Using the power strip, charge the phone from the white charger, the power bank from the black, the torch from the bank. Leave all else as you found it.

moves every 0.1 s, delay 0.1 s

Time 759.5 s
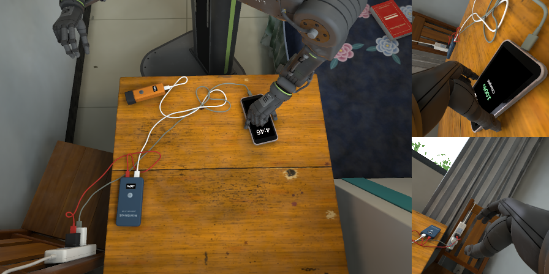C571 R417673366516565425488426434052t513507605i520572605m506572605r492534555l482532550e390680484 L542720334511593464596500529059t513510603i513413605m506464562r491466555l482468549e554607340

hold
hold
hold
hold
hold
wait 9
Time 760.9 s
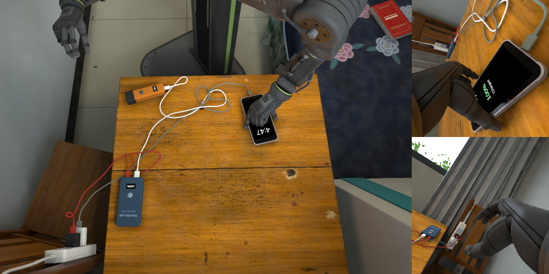C571 R417673366516565425488426434052t513507605i520572605m506572605r492534555l482532550e390680484 L542720334511593464596500529060t512510603i513412604m506464562r491466555l482467550e554607340

hold
hold
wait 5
Rt500495500i500505500m500505500 L500490501
Rt500489500i500511500m500511500 L500479500
Rt500485499i500513500m500515500 L501466497498500500500
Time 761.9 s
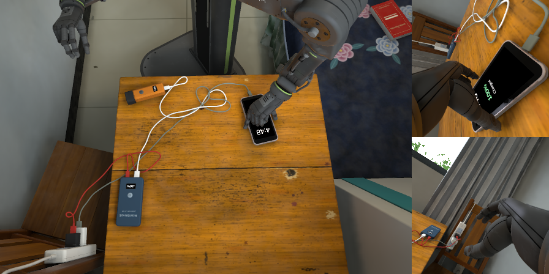C571 R417673366516565425488426433058t513504605i520575605m506575605r492534555l482532550e390680484 L542719334511593464596500529060t512510603i513412604m506464562r491466555l482467550e554606340

Rt500487498i500510499m500512500 L501458492495500499500
Ri500507499 L503452482490500498500
L505450474485500497500
Rt500499500 L506449468482500496500
L506449466481500496500e486465515
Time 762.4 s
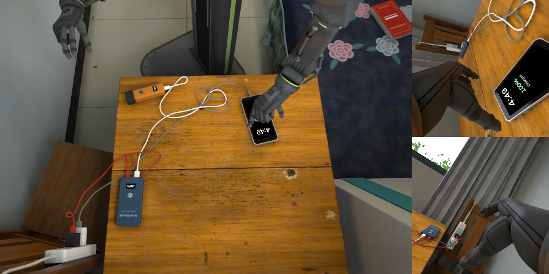C571 R417673366516565425488426434081t513489603i520589604m506589605r492534555l482532550e390680484 L543702327513588455595501530060t512510603i513412604m506464562r491466555l482467550e553591348

L506449465481500496500e478469503
L505450465481500496500e473473495
L505453467482500496500e475477495
L504458471483500496500e482481500
L504466477486500497500
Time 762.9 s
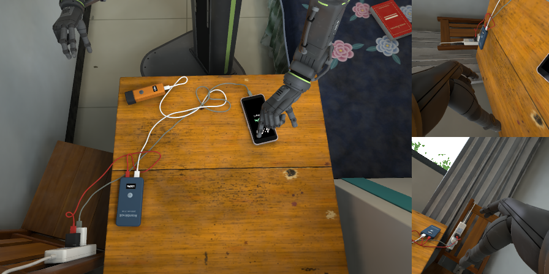C571 R417673366516565425488426434081t513489603i520589604m506589605r492534555l482532550e390680483 L545682313518573435596503529060t512510603i513412604m506464562r491466555l482467550e545578351

L503474483489500498500
L503484490
L501491495
hold
hold
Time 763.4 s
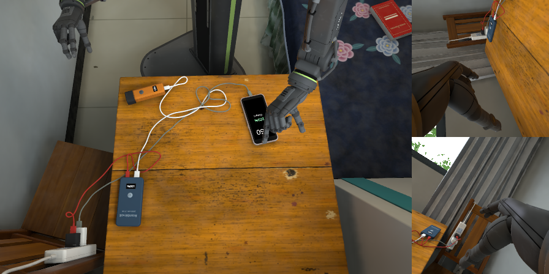C571 R417673366516565425488426433081t513489603i520589604m506589605r492534555l482532550e390680484 L546673306520565427596504529060t512510603i513412604m506464562r491466555l482467550e542573353

hold
hold
hold
hold
hold
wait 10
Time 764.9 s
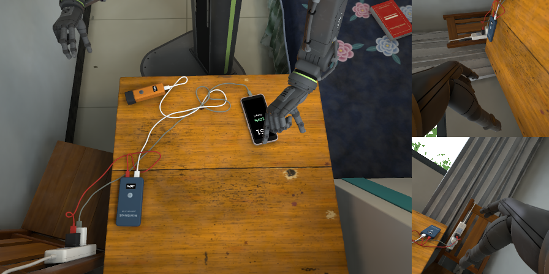C571 R417673366516565425488426433081t513489603i520589604m506589605r492534555l482532550e390680484 L546673306520565426596504529060t512510603i513412604m506464562r491466555l482467550e542573353

hold
hold
hold
hold
hold
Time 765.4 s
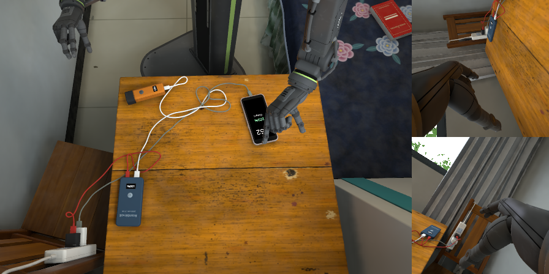C571 R417673366516565425488426433081t513489603i520589604m506589605r492534555l482532550e390680484 L546673306520565426596504529060t512510603i513412604m506464562r491466555l482467550e542573353

done
